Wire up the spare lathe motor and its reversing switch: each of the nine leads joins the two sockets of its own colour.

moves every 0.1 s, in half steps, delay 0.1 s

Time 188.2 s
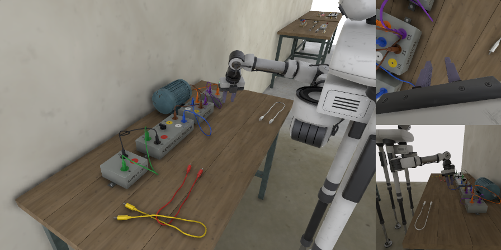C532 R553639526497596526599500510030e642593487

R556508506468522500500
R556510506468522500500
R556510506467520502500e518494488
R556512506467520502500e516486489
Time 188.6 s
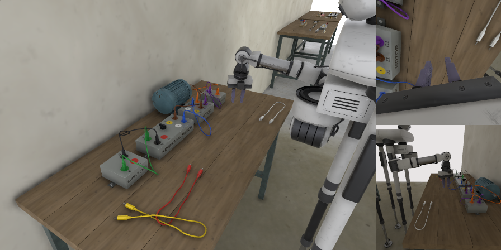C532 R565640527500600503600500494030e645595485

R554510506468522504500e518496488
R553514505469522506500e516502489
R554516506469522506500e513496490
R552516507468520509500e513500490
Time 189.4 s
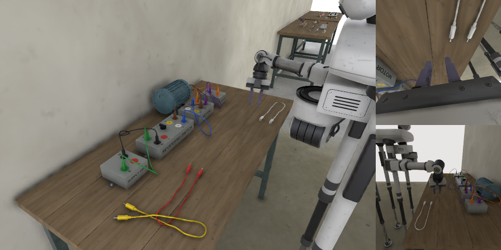C532 R587646529484590460593500464030e651594481

R547532506471520514500e505520497
R540534505471520514500e504526503
R532536505474518515500
R523538503481514511500
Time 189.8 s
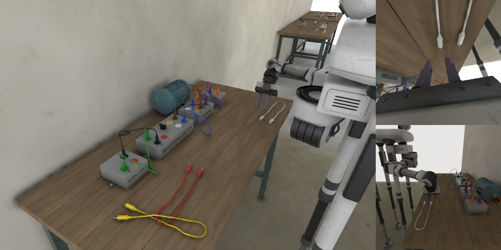C532 R597652531468578446586500450030e653599480

R514534504490508508500
R505520502497504502500
hold
R500500500500500500500
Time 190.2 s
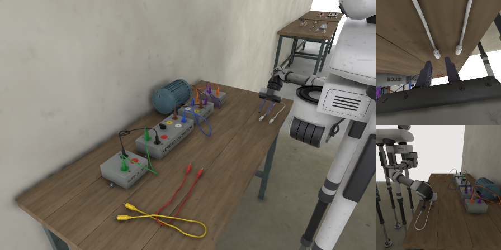C532 R600659531460571442583500444030e652606480

hold
R499502498500500500491
R493510492500502500500
R489520488
R491524489500502500500
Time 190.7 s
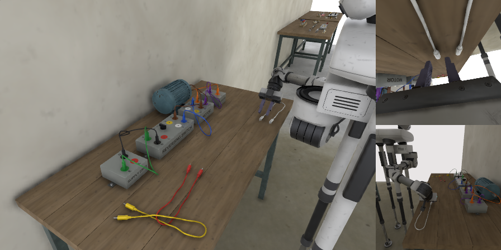C532 R600660531460571442582500443028e653606480

R494522494
R499516498
R500510500
hold
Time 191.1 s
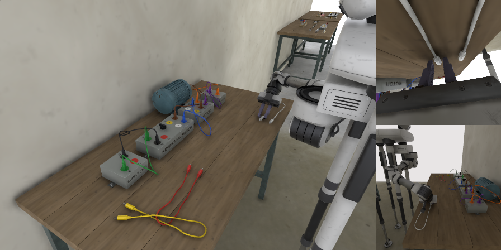C532 R598664529459570442582500442021e654608479

hold
R500500500500500500479
hold
hold
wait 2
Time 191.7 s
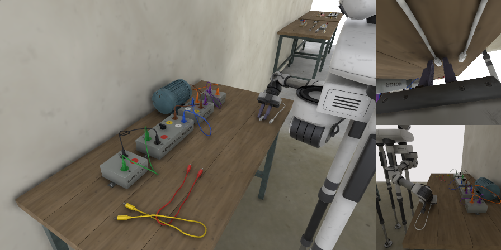C532 R598665529459570442582500442017e654609479

hold
R498496501
R494478501
R487460501502498499500
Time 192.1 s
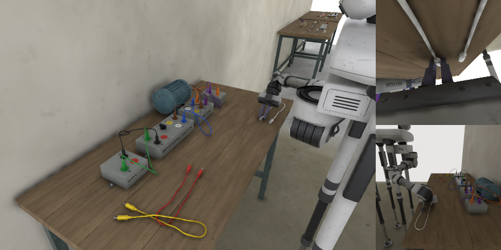C532 R598664529459570442582500442012e654609479

R477448499510494494500
R466446501516488489500
R453442501523484485500
R441442501528482484500
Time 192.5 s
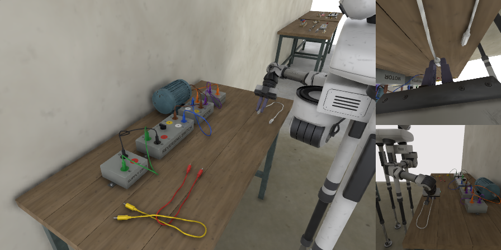C532 R593654530466577446585500447012e653601480

R436444501530482483500
R435446502529482486500
R430450502529482486500
R429452501530482488500
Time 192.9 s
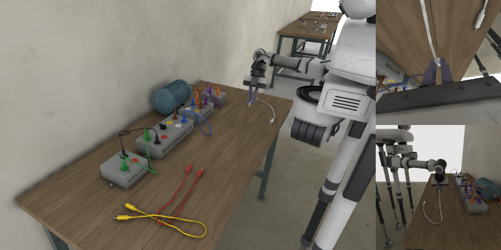C532 R579642530482590460591500459012e648589482

R428452502533482489500
R428454502533482489500
R426456502532482491500
R426458502532482491500
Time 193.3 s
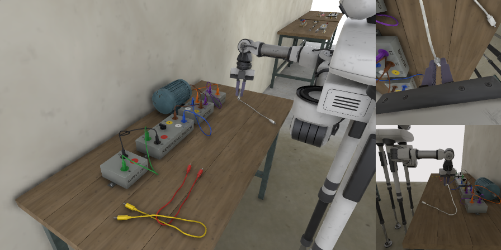C532 R564632530494598480596500472012e640577484

R425460501533484493500e455468509
R423462502533482493500e455486514
R421466503534482495500e455500518
R421468503534482495500e452504520
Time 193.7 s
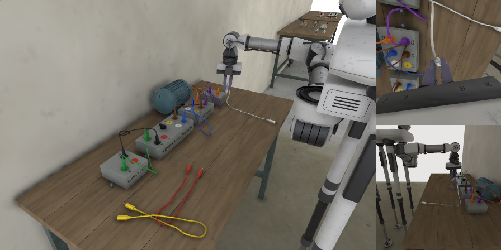C532 R548624530500600503599500485012e630571487

R420472501533482498500e450498517
R419476502533482498500e449488510
R417480503534482499500e446500514
R415486504535482501500e447510516
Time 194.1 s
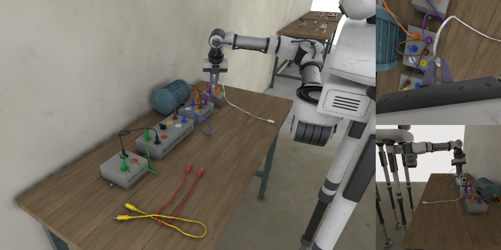C532 R532619531501596527600500498012e620570490

R414498502533482502500e448506513
R417510503533482502500
R423530502534482504500
R433546503533482507500
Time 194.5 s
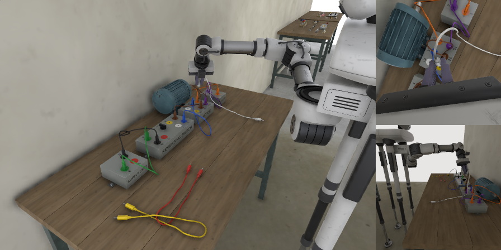C532 R514619531495587549599500511012e609571493

R449560503531482506500
R464568502529484507500
R477570499522488506500
R486568499514492504500
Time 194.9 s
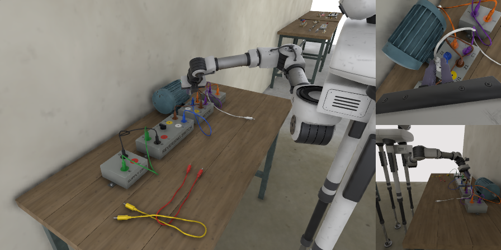C532 R504632532484574565597500523012e603575495

R493560499
R496550500
R498528501
hold
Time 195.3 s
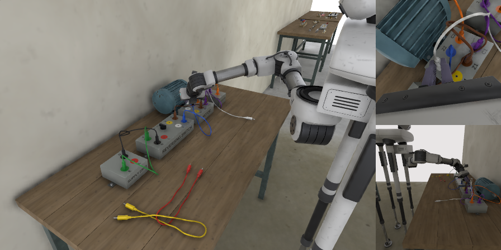C532 R502643531482571568597500525012e602581496

hold
hold
hold
R503504501502500499500
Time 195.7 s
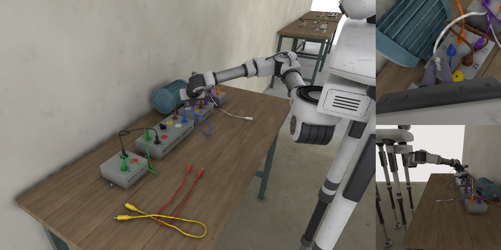C532 R502644531482571568597500525012e602582497

R503508501
R503512501502500499500
R500512500
R500512500
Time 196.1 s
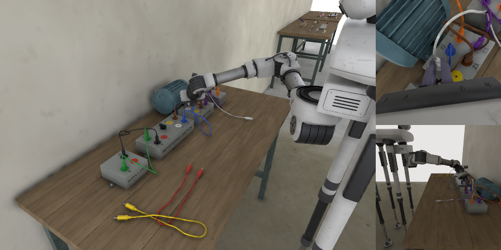C532 R503646532482571569597500525012e602583497

R500512500
R500516500
R500520500
R500524500
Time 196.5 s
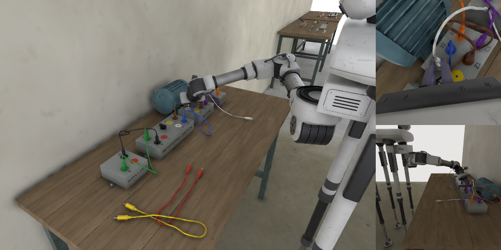C532 R503648532482570569597500525012e601584497

R500526500
R500532500
R500532500
R500534500
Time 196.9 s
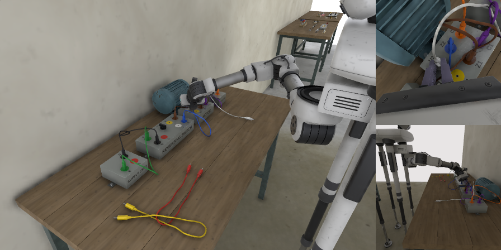C532 R503650532482569570597500525012e601586497

R500532500
R500522500
R500512500
R500504500
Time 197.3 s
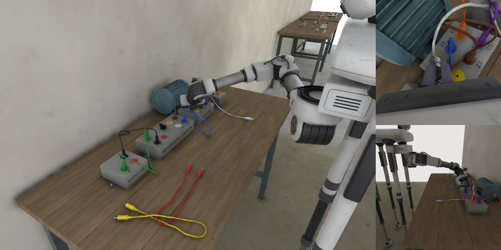C532 R503650532482569570597500525012e601586498

R500498500
R500496500
hold
hold
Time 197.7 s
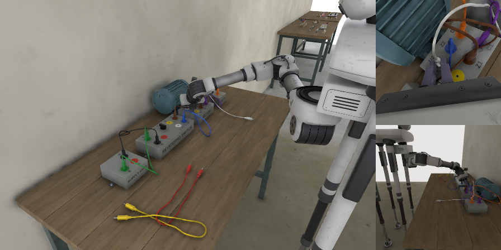C532 R503650532482571569597499525012e601586497

R502496499500500500512
hold
hold
hold
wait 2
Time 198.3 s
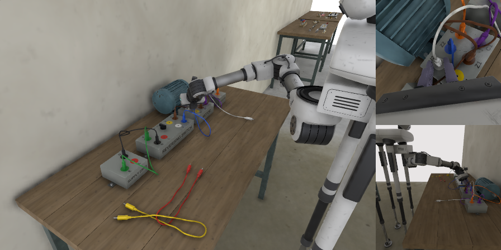C532 R503649532482571569597500525024e601585497

R502494492
R505480476
R505466460500498500500
R503456443500494500500
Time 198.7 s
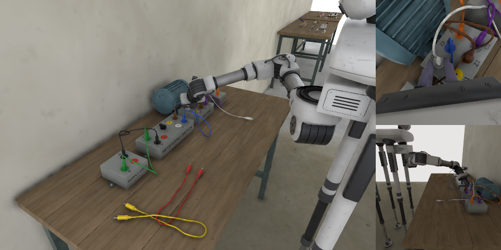C532 R503647530482571568597500525024e602584497

R498452426500486500500e510462490
R488454408503478501500e508460489
R478462395503474501500
R473472389503472501500
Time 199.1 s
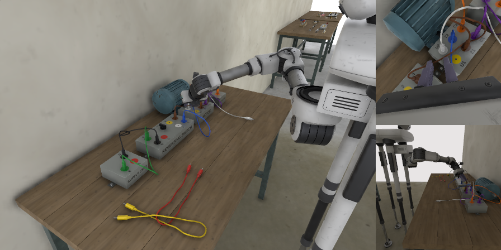C532 R503638515476570567594500534024e604577495

R467482388500472500506
R465488389500472500500
R465492389501472502500
R463496388501472502500
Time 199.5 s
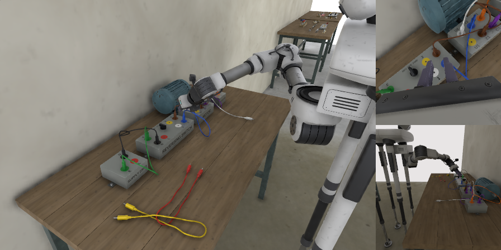C532 R497634492463569562585500552024e599574494

R462500386501472502500e438526505
R462502386500472500500e430532502
R463504388501472502500
R461504389501472502500
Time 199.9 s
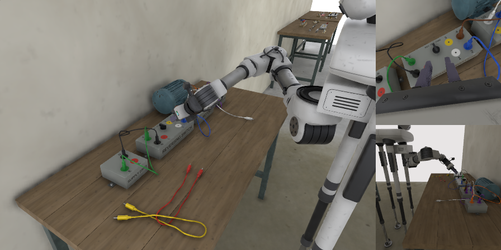C532 R489633468450568553573500568030e586577495

R460508387501472502500
R460510387501472502500
R462512386501472502500
R462514386501472502500e415504467
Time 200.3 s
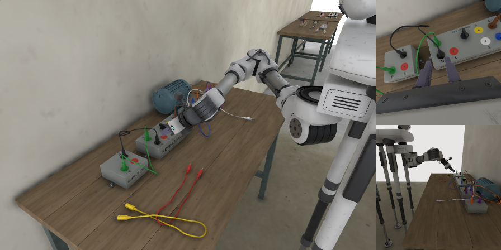C532 R481635445440567543558500582030e570579491

R460516387500472500500
R460516387500472500500
R460520387499470503500
R461522389499470503500
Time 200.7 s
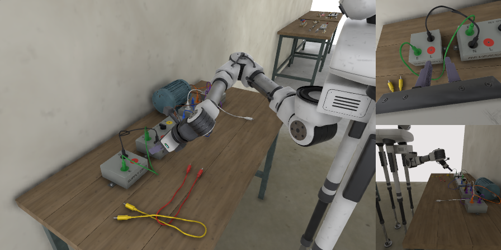C532 R473638421432567531540499591030e551581483

R461524389499472503500e430510448
R461528389501472502500e431496438
R462532391501472502500e435510440
R462538395499472503500e442526445
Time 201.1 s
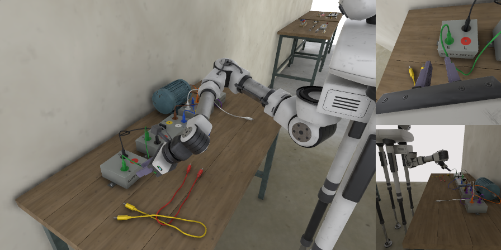C532 R465643398426565516521500598030e536583472

R466546402498472501500e450536452
R471552415498474501500e459538454
R478550437498480501500
R486548462501486502500
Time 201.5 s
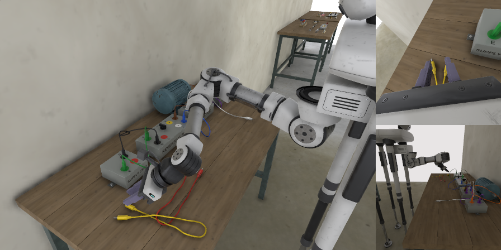C532 R458652377424565501502500600030e525589461

R493536483500492500500
R498518497
hold
hold
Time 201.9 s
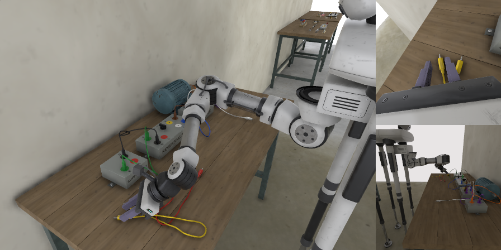C532 R456659372424565496495500600030e522594458

hold
R494508501499500503491
R489518504
R490522506
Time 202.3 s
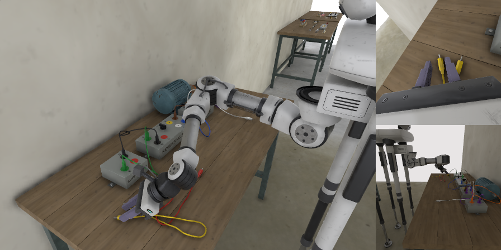C532 R455661372423564496495500600030e522595459

R493520504
R498516501
R500510500
hold
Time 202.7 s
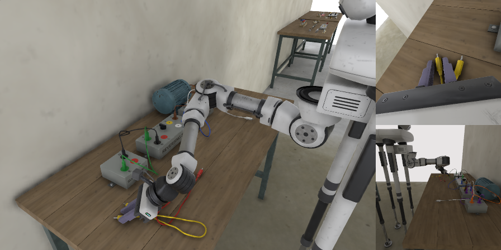C532 R454664373423564496495500600021e522598459

hold
R500500500500498500479
hold
R500500500500500500500
hold
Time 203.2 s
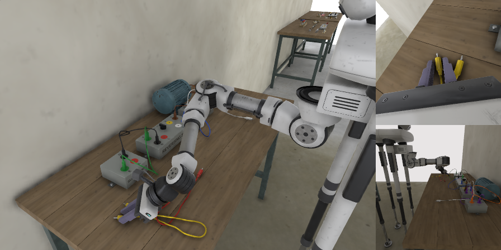C532 R454665373423564495494500600021e522598459

hold
hold
R500494500
R504470500501498497500e505472504
R509442500500494496500e512450509
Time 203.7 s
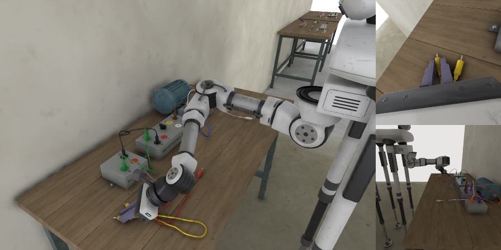C532 R454664373423564495494500600012e522598459

R517418502501488490500e524426519
R524406502503480485500
R531398501504474482500
R535396501503474480500
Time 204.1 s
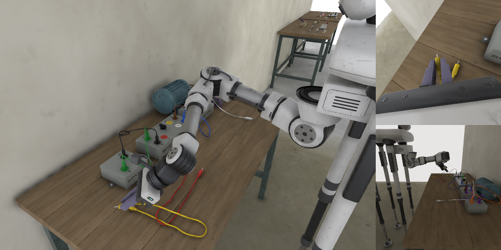C532 R457649373428569490486500599012e527585462

R538394502504474479500e544452530
R539394504505474481500e536476528
R540396505507472480500e523500524
R543398508507472480500e518496515
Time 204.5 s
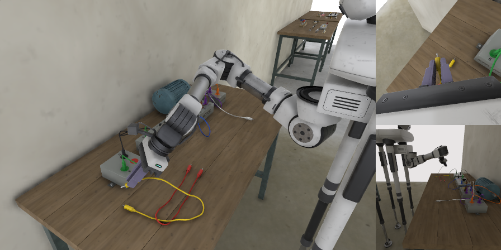C532 R465627374441578480468500595012e536573468

R548400512510472481500e517486509
R549400518511474482500
R552406531510474481500
R557414544512474480500
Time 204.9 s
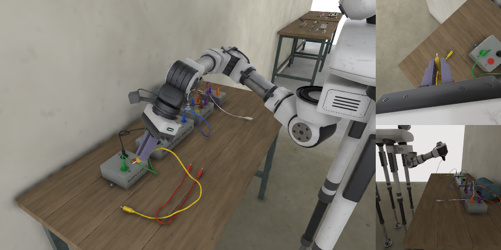C532 R475606376456586475450500587012e540570471

R562428562513474482500
R564442574514472483500
R563462588516472484500
R560480599516472484500
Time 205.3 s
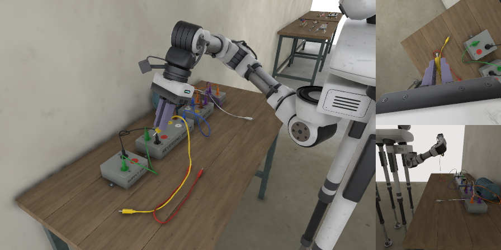C532 R487590387472593475434500575012e547567475

R559496605516474484500
R556508608518474483500e554516539
R553516608519472485500e559512536
R552520609520472487500e573498532
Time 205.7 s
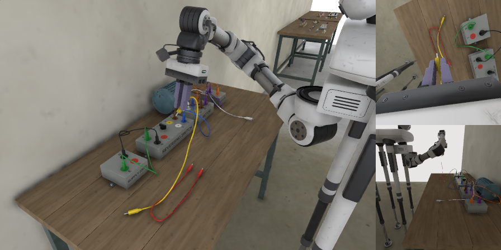C532 R499587407486597482421500561012e558570483

R552522610521474488500e583492529
R552522610521474488500e591482523
R551522607522472490500e589488519
R551522604522472490500e587486513
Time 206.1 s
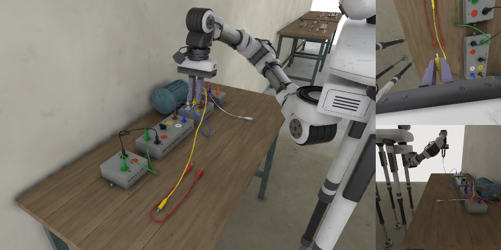C532 R510591430497600493410500544012e575569489

R551522604521472493500e590490509
R550522605521474493500e598484503
R550526605522474495500e592494501
R550526605522472495500e593492494
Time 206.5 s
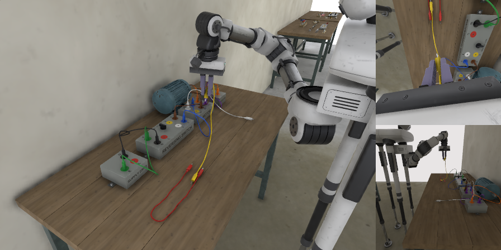C532 R521596452502600508403500525012e594566491

R545528605521472497500e590502493
R541530606521472497500e589498487
R530534607522472499500e577510489
R518538607523474501500
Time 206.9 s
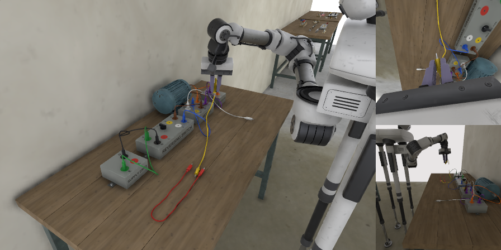C532 R530602474501597523400500505012e613566490

R498546604522474502500
R478550600522472502500
R458546597523472503500
R446538596524472505500
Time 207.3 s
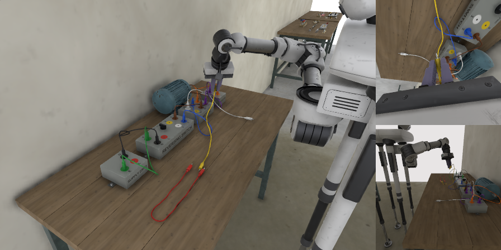C532 R531611496495593537401500486012e622573491

R438528599522472506500
R439524596520472507500
R448546579521474509500
R461574558519474510500
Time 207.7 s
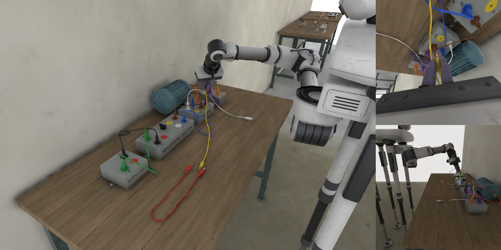C532 R520618516483586548406501466012e619579493

R474590535517478509500
R485588518511484508500e515562506
R490578506
R494566501501496502500
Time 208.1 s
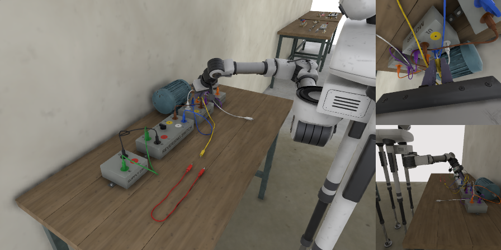C532 R514635525471579554412501452012e622591495

R497538499
R500514500
hold
hold
